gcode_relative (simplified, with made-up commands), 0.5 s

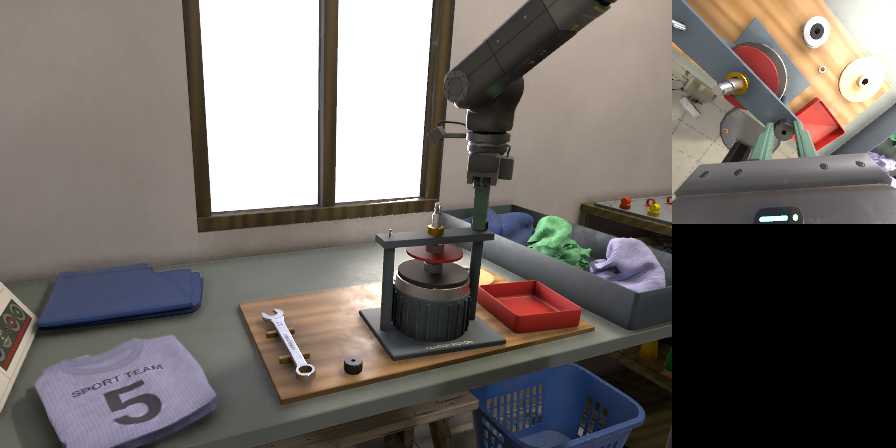R 549 28 211, 0 0 -100, 65 -76 0, 28. Base. Camera -19 618 423, 85 -45 -28, -47 -88 2

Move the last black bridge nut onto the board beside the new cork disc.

G91 G1 X-0.5 Y0.5 Z1.1 A-0.3 B0.1 C58.3 S1.2
